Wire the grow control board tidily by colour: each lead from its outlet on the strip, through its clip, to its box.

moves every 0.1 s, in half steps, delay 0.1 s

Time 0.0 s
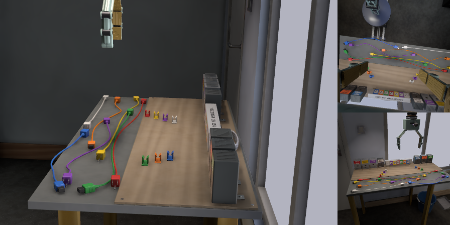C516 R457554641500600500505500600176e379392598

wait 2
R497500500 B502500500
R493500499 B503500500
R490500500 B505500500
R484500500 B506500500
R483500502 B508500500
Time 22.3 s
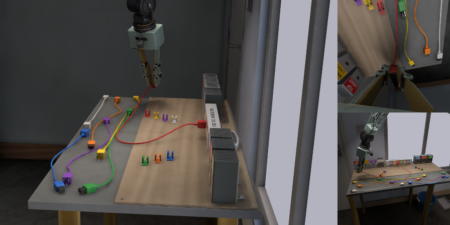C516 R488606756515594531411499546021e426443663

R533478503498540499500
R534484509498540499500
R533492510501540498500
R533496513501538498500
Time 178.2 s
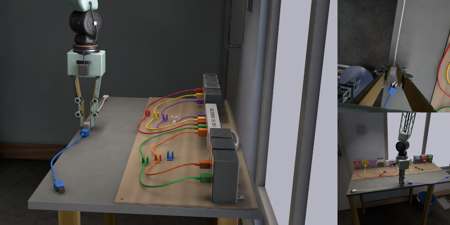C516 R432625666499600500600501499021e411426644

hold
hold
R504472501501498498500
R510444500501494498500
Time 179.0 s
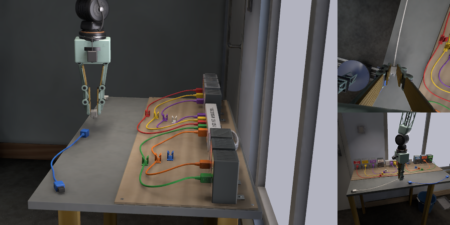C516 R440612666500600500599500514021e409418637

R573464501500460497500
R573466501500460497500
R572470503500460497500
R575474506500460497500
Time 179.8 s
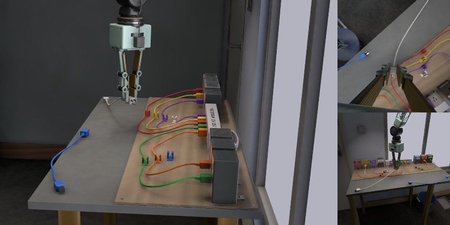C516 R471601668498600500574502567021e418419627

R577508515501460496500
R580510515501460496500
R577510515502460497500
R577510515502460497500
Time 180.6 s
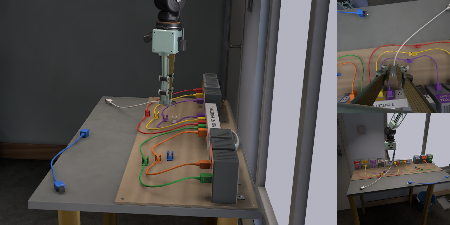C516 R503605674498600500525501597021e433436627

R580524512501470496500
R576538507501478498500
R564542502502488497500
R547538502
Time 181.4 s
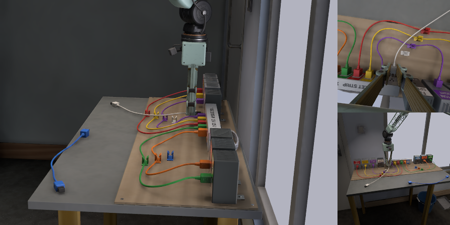C516 R523614676500600500504500600021e445456628

hold
R513500500
R527500498
R534500499501500498500
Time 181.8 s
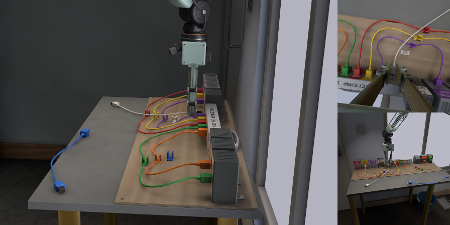C516 R525614676500600500504500600021e445456628

R531502499500500497500
R520502501
hold
hold
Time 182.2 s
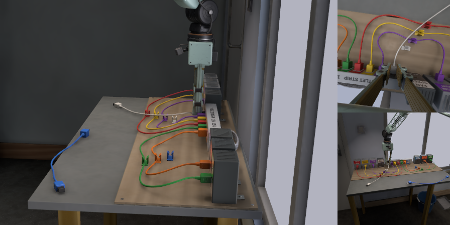C516 R529614675500600499504501600021e448460627

hold
R517500501501500496500
R527500501501500493500
R534500499
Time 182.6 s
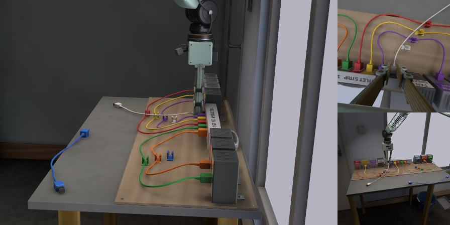C516 R530614675501600499504501600021e448460627

R536500500502498491500
R533500500
hold
hold
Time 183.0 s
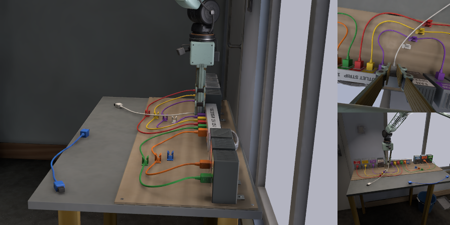C516 R531614675500600499504501600021e448462627

hold
R523500503501500493500
R513500503501500496500
R503500502501500498500
R497500500502502501500
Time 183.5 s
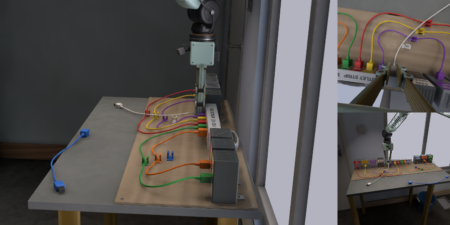C516 R531614675500600500504500600021e448461627

R497500500
hold
hold
R498500499500500503510
hold
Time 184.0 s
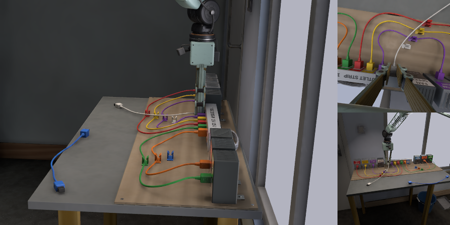C516 R531614675500600500504500600021e448461626

hold
hold
R498502499
hold
hold
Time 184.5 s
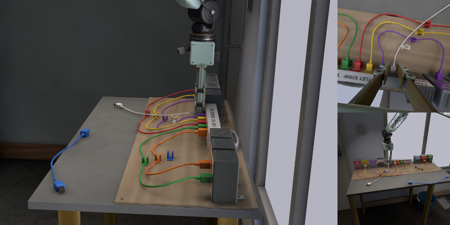C516 R530614676499600500504500600031e448461627

R489478501
R476456504500498500505
R460448515501486498500
R453466527500474500500
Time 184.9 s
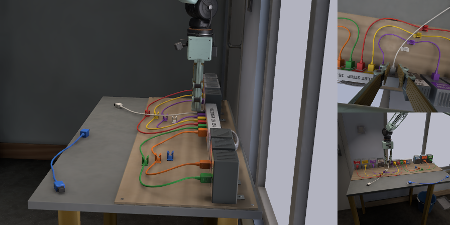C516 R527608676500600500502500600032e446457626

R451488533499464502500
R457498535499462502500
R457504535499462502500
R456506536499462502500
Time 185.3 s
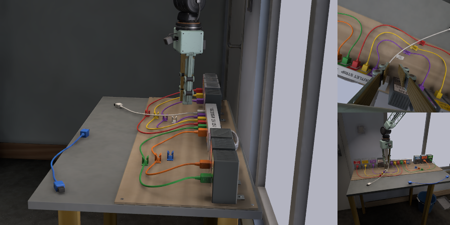C516 R518606683500600500477500597036e440449630

R456504536500462500500
R457504535500462500500
R457504535500462503500
R459504536500462503500
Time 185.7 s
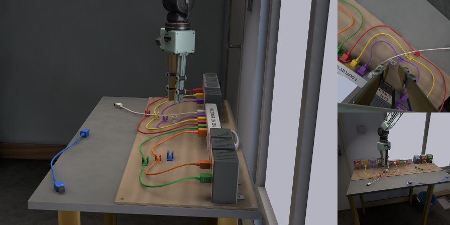C516 R509607690500600500452501587036e435448635

R457504538502462501500
R457504535500462500500
R457504535500462500500
R457504535500462500500
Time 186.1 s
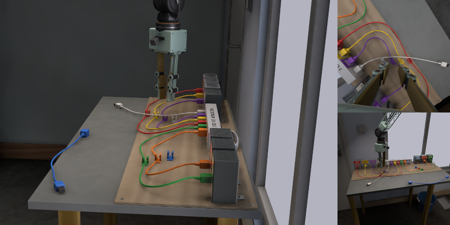C516 R500608698500600500429500571036e431447640

R457504535502462501500
R456504536502462501500
R457506535499462502500
R457506535499462502500
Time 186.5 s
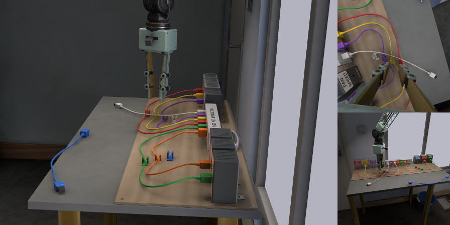C516 R491609705500600500413500549036e426445645

R457504535502462501500
R459504536502462501500
R456504536502462501500
R456506536500462500500
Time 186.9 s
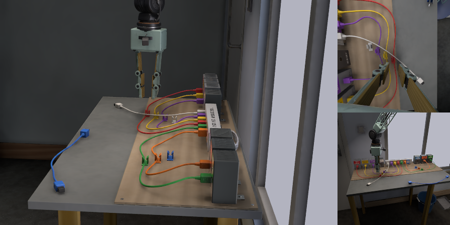C516 R482609712500600500403500523036e421445650

R457506535500462500500
R459504536502462501500
R457506535500462503500
R457504535500462500500
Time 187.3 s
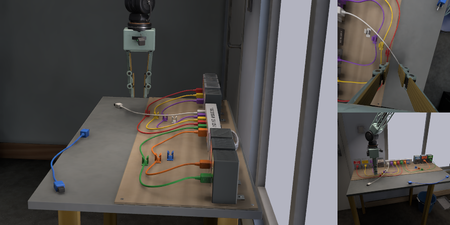C516 R474611720500600500400500495036e416445656

R456504536500462500500
R457506535502462501500
R460510535502462501500
R461516533502462501500
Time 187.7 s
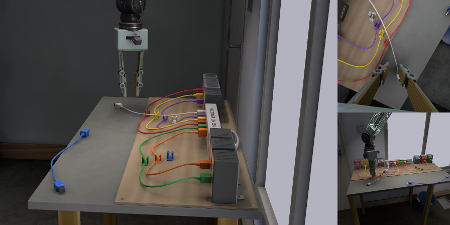C516 R465612727500600500405500468036e410446660

R458518533500462500500
R462520531500464500500
R469518526502470501500
R477516520502478501500
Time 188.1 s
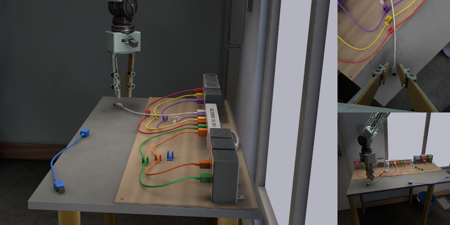C516 R457615734500600499417500444036e406448666

R488508508502488501500
R495504503
hold
hold
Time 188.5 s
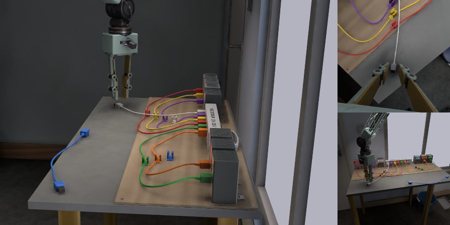C516 R455617736500600500422500438036e404450668

R500518500
R500536500500502500500
R500544500
R500534500
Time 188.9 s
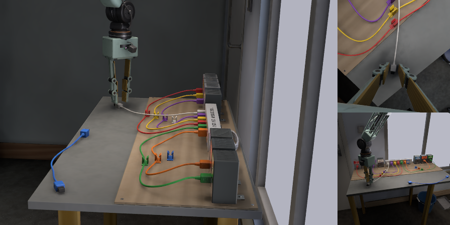C516 R454622736500600500421500438036e405452669

R500518500
hold
hold
R500496500500500500464
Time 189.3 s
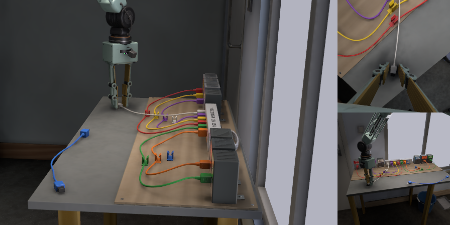C516 R454625736500600500421500438036e406456670

R500500500
hold
hold
hold
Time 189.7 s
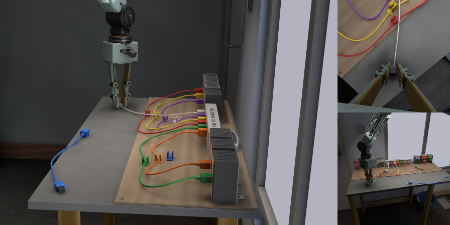C516 R454625736500600500421500438022e406456670

hold
hold
hold
hold
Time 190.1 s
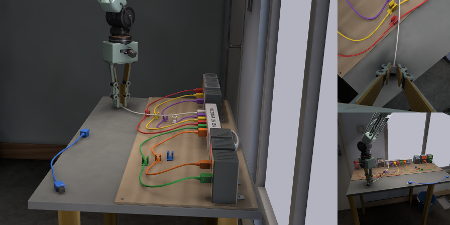C516 R454625736500600500421500438021e406456670

hold
R503474500
R506446499500504500500
R519430495500518500500
R533440490500530500500
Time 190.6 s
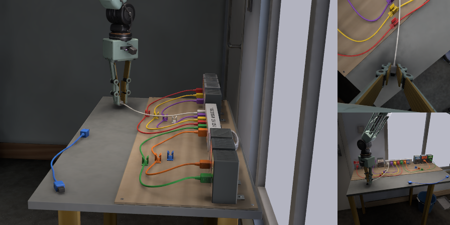C516 R455620736500600500421500439021e405452668

R544452489499536502500
R546456488499538502500
R546460490500538500500
R546460490500538500500
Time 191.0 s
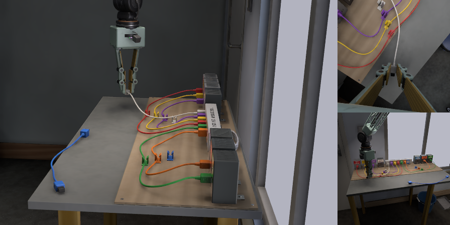C516 R463609734499600500408500460021e408447663

R546460490498538499500
R544462489498540499500
R546464488498540499500
R546466483500538500500
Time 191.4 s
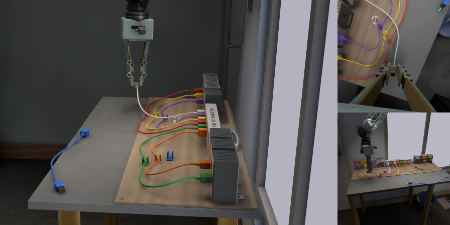C516 R472601732500600500401500487021e411446660

R546474480500538500500
R545480475500538500500
R548486472500538497500
R549492467500538497500
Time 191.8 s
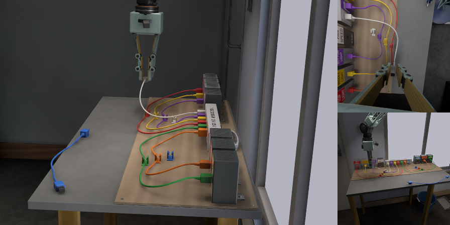C516 R481595727499600500401499515021e416445655

R549496464500540500500
R548498462500540500500
R548498462500538500500
R548498462498538499500
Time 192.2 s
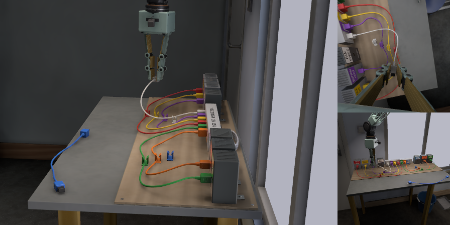C516 R492594720499600500409499542021e421445650

R548498462498538499500
R548498462498538499500
R550498463500538497500
R549498464500538497500
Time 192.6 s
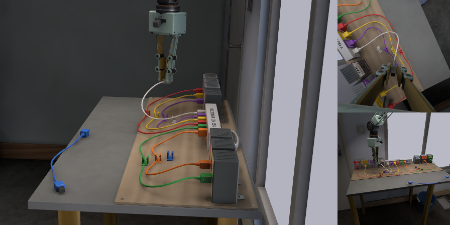C516 R501593712499600500424500565021e427447646

R548498462498538499500
R548500462500538500500
R546502465500538500500
R543506468501538498500
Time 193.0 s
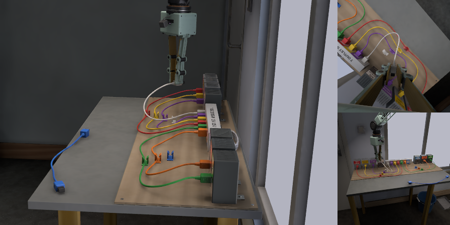C516 R511593704499600500445500584021e432449641

R535518475500538497500
R529528480500538497500
R521542489498538499500
R515552494498538499500
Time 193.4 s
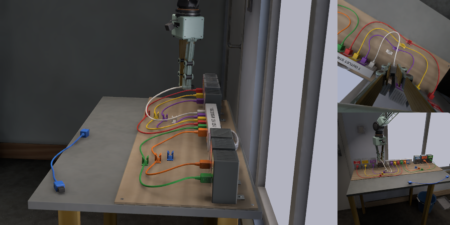C516 R519596699500600500470500596021e437453638

R511560499500538497500
R512558501501536498500
R520554501501526498500
R527548498501516498500
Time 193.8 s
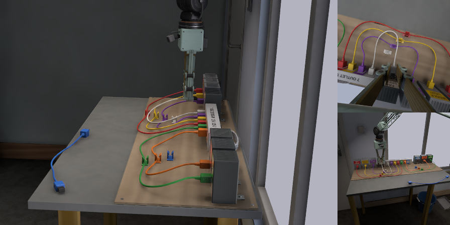C516 R522607698500600499497501600021e441462639

R520528498
R508508499
hold
hold
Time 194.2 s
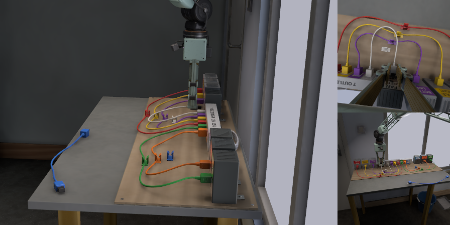C516 R526614698500600500504500600021e443469639

R511502499
R524500499
R531502499500500500500
R526500500500500497500
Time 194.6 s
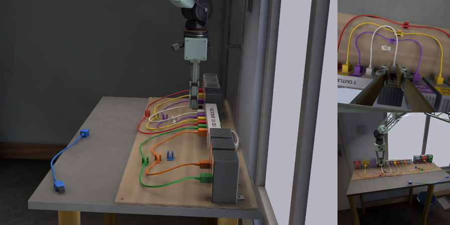C516 R528614698500600500504500600021e444470639

R521502499
hold
hold
R517500501501500496500
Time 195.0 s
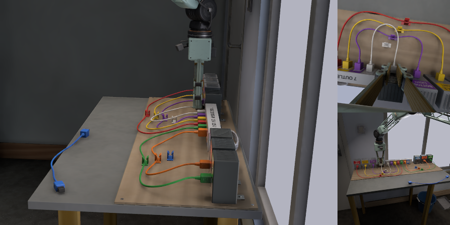C516 R530614698501600499505501600021e445473639

R526500500
R533500500501498493500
R536500500502498491500
R533500500
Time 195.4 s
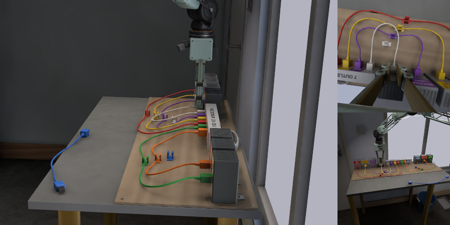C516 R532614698500600499505501600021e446475639

R532500502501498488500
hold
R529500502501498488500
R522500502502498491500
R512500501501498496500
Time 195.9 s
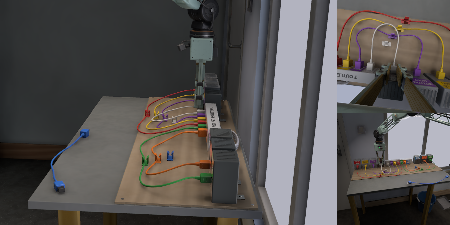C516 R532614698500600499505501600021e446475639

R502500501501498498500
R494500501502498501500
hold
hold
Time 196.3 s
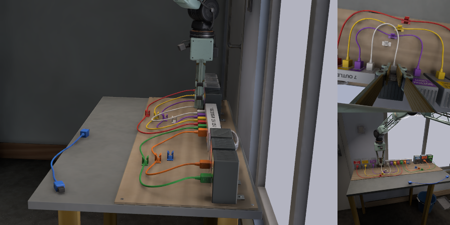C516 R532614698500600500505500600021e446474638

R497502498499500502510
hold
hold
hold
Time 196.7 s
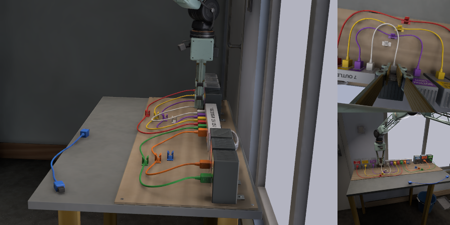C516 R532614698499600500505500600023e446474638

R499500502500500500500
hold
hold
hold
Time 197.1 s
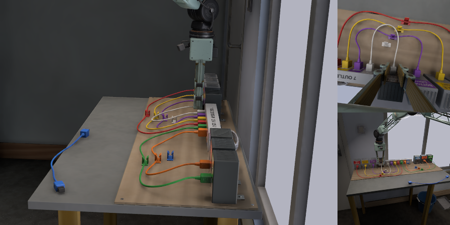C516 R531614698499600500504500600031e446474638

R487474500
R476450499500504500481
R466446498500516500500
R464468497500530500500
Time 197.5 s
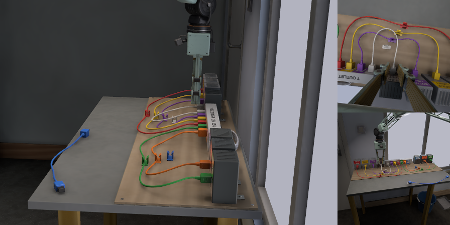C516 R528607698500600500507500600031e444468638

R464494494499538502500
R468500492499540502500
R471506492499540502500
R469508494499540502500
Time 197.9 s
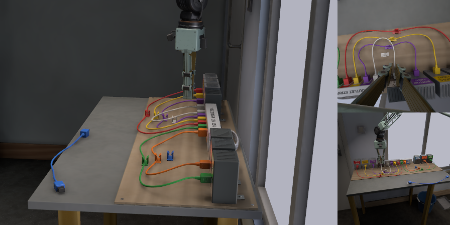C516 R521606697500600500533500594012e440459638

R468504495499540502500
R470504496499540502500
R471506495499540502500
R471506495500540500500
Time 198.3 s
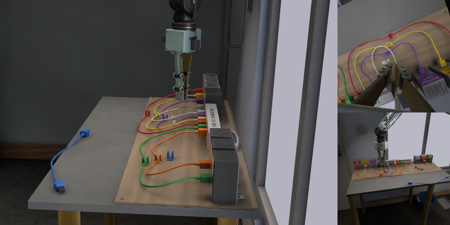C516 R515607696500600500559500581012e438455638

R469508494500540500500
R469506494499540502500
R471506492500540503500
R471506492500540503500
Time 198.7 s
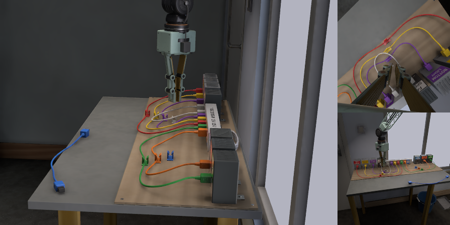C516 R508609694500600500580500560012e435451638

R471506492500538500500
R471506495500538500500
R471508495499540502500
R471506495499540502500
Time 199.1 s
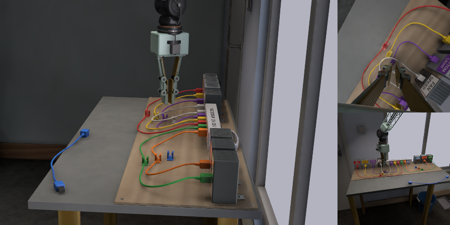C516 R502610693500600501593499536012e433447638

R471510495499540502500
R471512495500540500500
R472514493500540500500
R471514495499540502500
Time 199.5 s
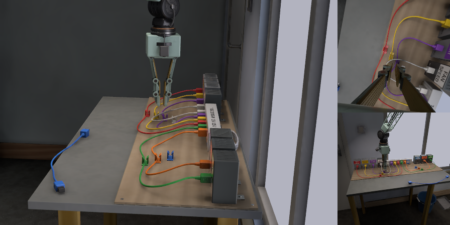C516 R496612692501600500600499507012e431445639

R472512493499538502500
R474514495499538502500
R478512495500532500500
R482508496500524500500
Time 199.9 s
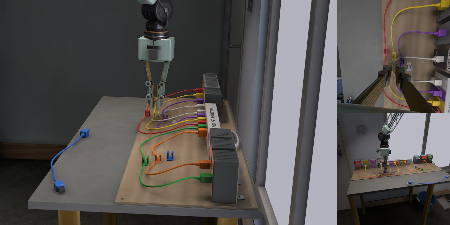C516 R491615691500600500598500479012e429443640

R491502498500514500500
hold
R500500500
hold
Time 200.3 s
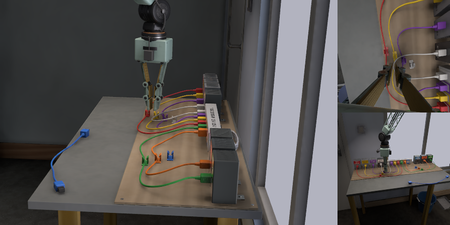C516 R489616690501600500595499470012e428443640

R500502500
R500512503502504501500
R500524503502508501500
R500532503500508500500
R499530502500506500500
